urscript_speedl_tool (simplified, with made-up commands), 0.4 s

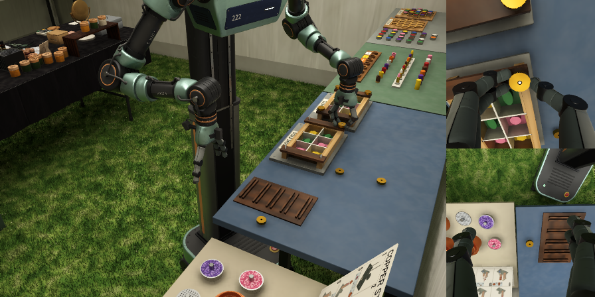R -65 690 969, 0 100 1, 48 -1 88, 126, tips 0 -75 146, 12 74 147, -12 74 147. L 446 808 1390, 0 100 0, 70 0 -72, 26, tips 0 21 145, 12 -21 146, -12 -24 146. Base. Camera 881, -2 55 84, 100 4 0

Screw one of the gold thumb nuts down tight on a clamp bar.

right: speedl(in_tool([-0.001, 0.002, -0.001, 0.01, 0.00, 0.00]), a=5)
right: rq_move(0)
right: set_thumb([0.000, 0.000, 0.000])
right: set_index([0.000, 0.000, 0.000])
right: set_middle([0.000, 0.000, 0.000])
left: speedl(in_tool([0.002, 0.001, 0.001, 0.01, -0.01, 0.02]), a=5)
left: rq_move(201)
left: set_thumb([0.000, 0.000, 0.000])
left: set_index([0.000, 0.000, 0.000])
left: set_middle([0.000, 0.003, 0.000])
set_base([0.000, 0.002, 0.001])
